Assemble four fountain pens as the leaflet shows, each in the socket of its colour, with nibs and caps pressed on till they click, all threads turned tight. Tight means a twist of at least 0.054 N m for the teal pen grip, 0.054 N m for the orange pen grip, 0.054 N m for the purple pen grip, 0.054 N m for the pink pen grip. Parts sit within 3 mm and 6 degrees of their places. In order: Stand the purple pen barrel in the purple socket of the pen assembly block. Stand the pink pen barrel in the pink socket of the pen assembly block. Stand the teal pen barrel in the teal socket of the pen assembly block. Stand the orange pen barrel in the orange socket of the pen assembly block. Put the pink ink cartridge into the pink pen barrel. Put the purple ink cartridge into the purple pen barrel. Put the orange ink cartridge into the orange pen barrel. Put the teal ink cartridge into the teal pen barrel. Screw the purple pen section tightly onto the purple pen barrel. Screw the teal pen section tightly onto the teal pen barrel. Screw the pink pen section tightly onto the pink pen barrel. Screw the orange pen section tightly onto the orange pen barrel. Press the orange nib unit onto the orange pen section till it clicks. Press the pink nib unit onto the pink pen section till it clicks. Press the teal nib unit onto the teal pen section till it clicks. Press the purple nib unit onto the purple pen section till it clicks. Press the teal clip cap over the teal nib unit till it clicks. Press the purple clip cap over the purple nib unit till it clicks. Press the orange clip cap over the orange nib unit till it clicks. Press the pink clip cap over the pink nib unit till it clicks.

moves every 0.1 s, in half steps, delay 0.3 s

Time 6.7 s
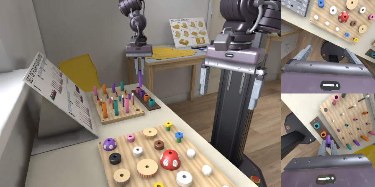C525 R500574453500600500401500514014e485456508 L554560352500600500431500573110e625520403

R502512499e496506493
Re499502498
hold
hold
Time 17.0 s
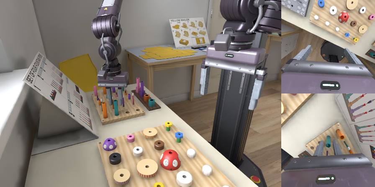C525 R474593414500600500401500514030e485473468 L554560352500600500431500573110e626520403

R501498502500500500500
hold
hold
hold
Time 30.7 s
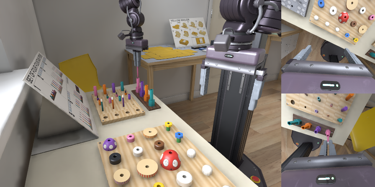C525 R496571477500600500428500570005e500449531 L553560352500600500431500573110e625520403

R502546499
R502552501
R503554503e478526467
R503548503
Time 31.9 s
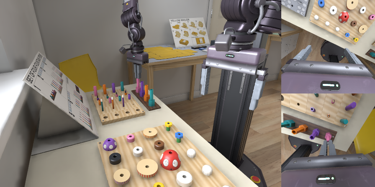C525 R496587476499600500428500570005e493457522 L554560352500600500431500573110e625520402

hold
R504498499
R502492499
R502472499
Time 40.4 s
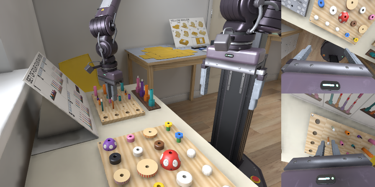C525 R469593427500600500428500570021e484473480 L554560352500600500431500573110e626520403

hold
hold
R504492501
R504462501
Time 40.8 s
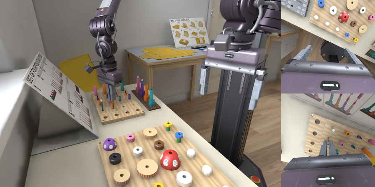C525 R468593427500600500428500570006e484473480 L554560352500600500431500573110e625520403

R506432502
R520422512
R537426523
R559434535e499464556
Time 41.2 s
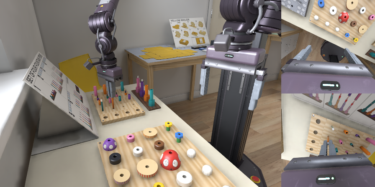C525 R469588427500600500428500570005e483471481 L553560352500600500431500573110e625520403

R577442544e504468559
R586452551e510476561
R589462554e514482556
R593474555e515488550
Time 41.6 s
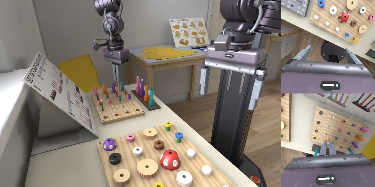C525 R478572433500600500428500570005e482462493 L554560352500600500431500573110e626520403

R589488554e516494540
R569510542
R547530525
R525532513
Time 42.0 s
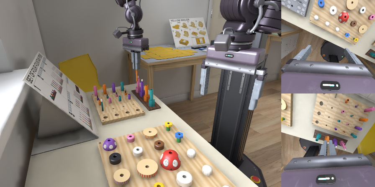C525 R498565445500600500428500570005e485458507 L554560352500600500431500573110e625520403

R508524502
R502512501
hold
hold
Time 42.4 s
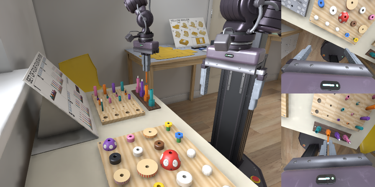C525 R506571450500600500428500570005e487459510 L554560352500600500431500573110e625520403

hold
R502508499
R501520498
R500534500
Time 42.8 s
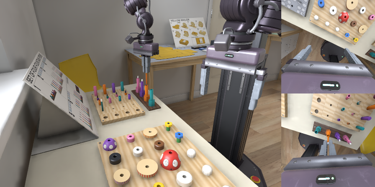C525 R506572450500600500428500570005e487460510 L554560352500600500431500573110e625520403

R502546501
R504552501
R504556501
R501556502
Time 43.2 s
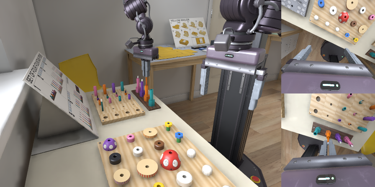C525 R506578450500600500428500570005e487462508 L554560352500600500431500573110e625520403

R501548502
R501532502
hold
R503514503
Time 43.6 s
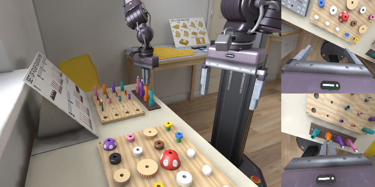C525 R506586450500600500428500570005e486467504 L554560352500600500431500573110e625520403

hold
R503512503
R503506503e497498495
R503500503500500500517e497496495
hold
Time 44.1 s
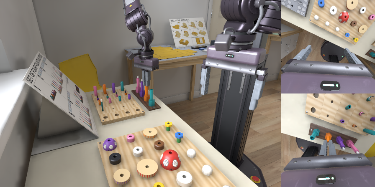C525 R506588450500600500428500570005e487468503 L554560352500600500431500573110e625520403

hold
hold
hold
hold
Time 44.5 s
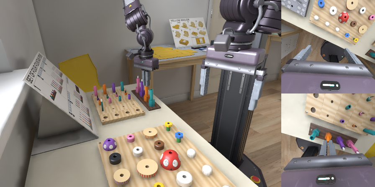C525 R506588450500600500428500570005e486467503 L553560352500600500431500573110e625520403

R502494499
R502472499
R497452497
R468446481
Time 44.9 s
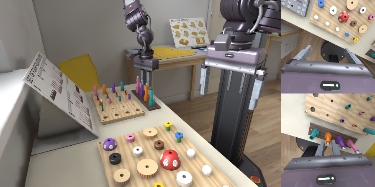C525 R506588450500600500428500570022e486467503 L554560352500600500431500573110e625520403

R439450464
R418468452
R407490445e484498454
R405504445e483502441
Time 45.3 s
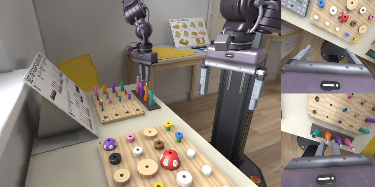C525 R503579448500600500428500570022e486464506 L554560352500600500431500573110e625520403

R407510447e486508438
R411514448e490516431
R413522449e495518428
R420534453
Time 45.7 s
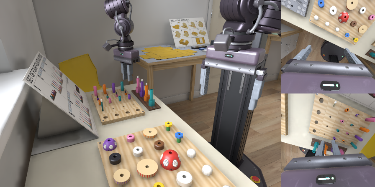C525 R483576437500600500428500570022e483462497 L553560352500600500431500573110e625520403

R432546460
R461556477
R489558495
R503536503
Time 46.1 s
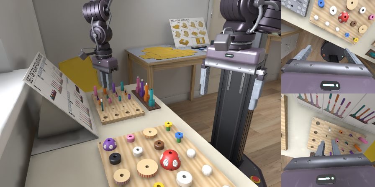C525 R463582426500600500428500569022e482467481 L554560352500600500431500573110e626520403

R503510503
hold
hold
R502498501500500500478
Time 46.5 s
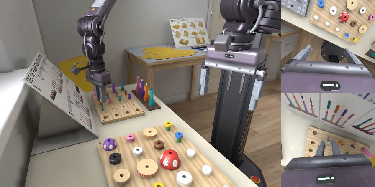C525 R458593423500600500428500569022e485474472 L554560352500600500431500573110e626520403

hold
R504498501
hold
hold
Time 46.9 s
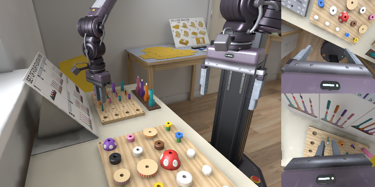C525 R457593423500600500428500569022e485474472 L554560352500600500431500573110e626520403

hold
R502490501
R502454501
R510418503e480452534
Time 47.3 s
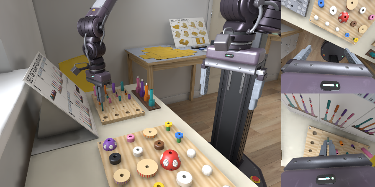C525 R458593423500600500428500570006e485474472 L554560352500600500431500573110e626520403

R543418510
R581438521
R599450525
R603456526
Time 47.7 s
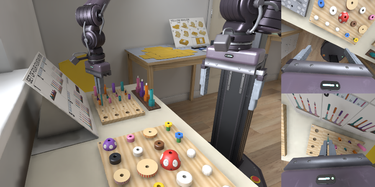C525 R459582423500600499428500570005e482468477 L553560352500600500431500573110e626520403

R605462527e502482538
R605466527
R605472527
R605480527
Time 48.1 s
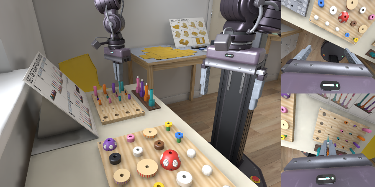C525 R480571429500600500428500570005e482462491 L554560352500600500431500573110e625520403

R597500525
R581520521
R549528511
R515522504
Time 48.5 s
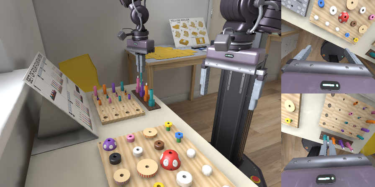C525 R503566435500600500428500570005e483461497 L554560352500600500431500573110e625520403

R502512501
hold
hold
hold
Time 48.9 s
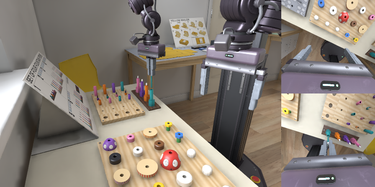C525 R511571437500600500428500569005e484465496 L554560352500600500431500573110e625520403

R502508501
R502520501
R502534501e500512484
R502546501e501516480
R502552501
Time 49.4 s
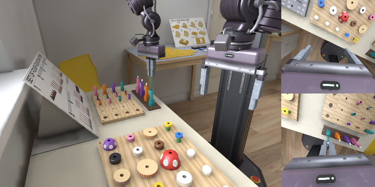C525 R511572437500600500428500570005e484466496 L554560352500600500431500573110e625520403

R504556501
R501554502
R501542502
R501526502
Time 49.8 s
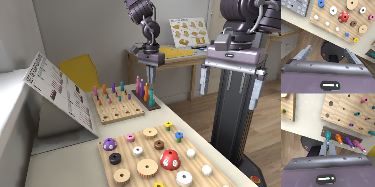C525 R511581437500600500428500569005e484469493 L554560352500600500431500573110e625519403

hold
R501514502
hold
R501512502
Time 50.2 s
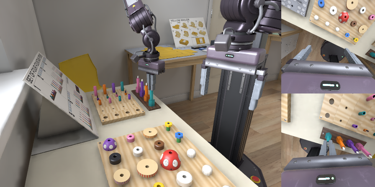C525 R511587437500600500428500569006e485472491 L554560352500600500431500573110e625520403

R501506502
R501500502500502500521
hold
hold
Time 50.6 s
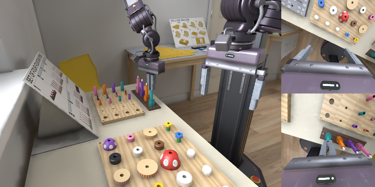C525 R511587437500600500428500569005e485472491 L554560352500600500431500573110e625520402

hold
hold
hold
R502494501500492500500
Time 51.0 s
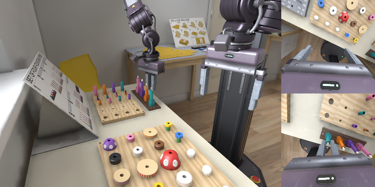C525 R511588437500600500429500570024e485472492 L553560352500600500431500573110e625520403

R502474501500450500500
R502454501500408500500e485462496
R495458503500390500500e485460494
R486472506499388502500e490466497
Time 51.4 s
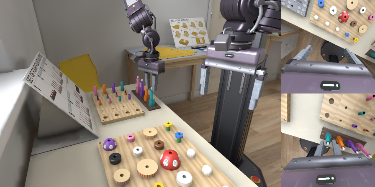C525 R511587437500600500427500568026e485472492 L554560352500600500431500573110e625520403

R478486513500388500500e492468500
R470494517500386500500
R466502518500386500500
R467506516499386502500
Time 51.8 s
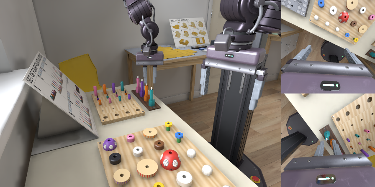C525 R509579438500600499400500497026e482464492 L554560352500600500431500573110e625520403

R469508516499386502500e495480495
R469510516500386500500e494478486
R469514514500390500500e494482484
R471514515499392502500e499496496
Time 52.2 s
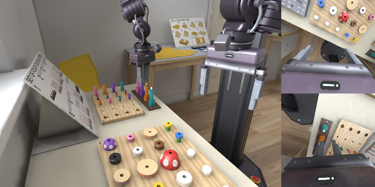C525 R502579441500600500438500421026e481459493 L554560352500600500431500573110e625520403

R472516513499390502500e503510511
R473520515500392500500e504514509
R475522514500392500500e504516507
R478522513499392502500e503514503
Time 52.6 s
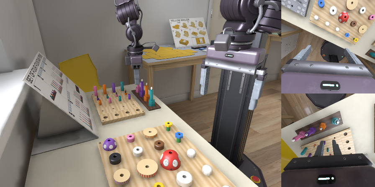C525 R494582445500600500519500402026e480455492 L554560352500600500431500573110e625520403

R481526509500392500500e505522504
R483528508500392500500e506526502
R490528507500390500500e506526502
R495524503499388502500e506524500
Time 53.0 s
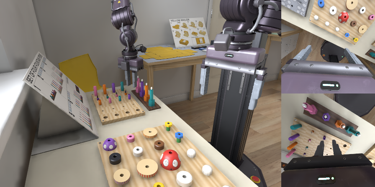C525 R488588448500600500585500448026e481459494 L554560352500600500431500573110e625520403

R498534501499386502500e505526489
R500552500500386500500e503530466
R504546499500416500500e501524461
R502518499500464500500
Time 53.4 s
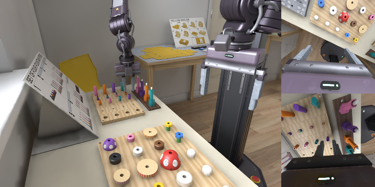C525 R485594449500600501595500530026e483464494 L554560352500600500431500573110e625520403

R502502501500492500500
hold
hold
hold
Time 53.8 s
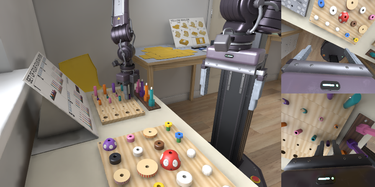C525 R485603449500600501562500578026e483469488 L554560352500600500431500573110e625520403

R502498501500500500473
hold
hold
hold
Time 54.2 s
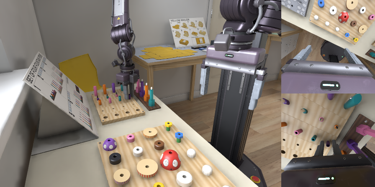C525 R485603449500600500562500579026e483469488 L554560352500600500431500573110e625520403

hold
hold
R502488499
R502448499
R504410501
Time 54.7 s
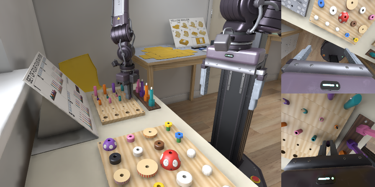C525 R485603449500600500562500579011e483469489 L554560352500600500431500573110e625520403

R514396510
R529400523
R549416541
R564442553e531480583
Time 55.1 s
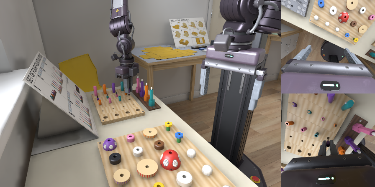C525 R485592449500600500562500579011e482462494 L553560352500600500431500573110e625520403

R564482553
R552516544
R529526523
R509522507
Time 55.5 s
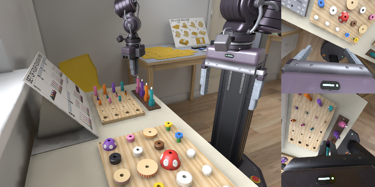C525 R494574457500600500562500579011e487454512 L554560352500600500431500573110e625520403

R502510501
hold
R504498501
hold
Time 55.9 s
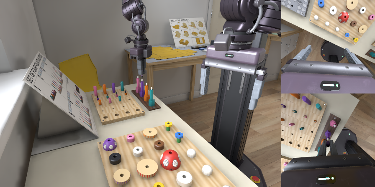C525 R501579463500600500562500579011e488455515 L554560352500600500431500573110e625520403

R502500501
R502508499
R502518499
R502526501
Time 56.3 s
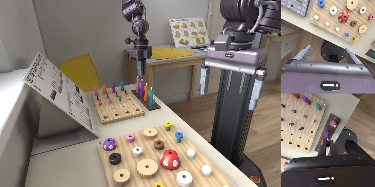C525 R501579463500600500562500579011e488455515 L554560352500600500431500573110e625520403

R502526501
R502514501
hold
hold
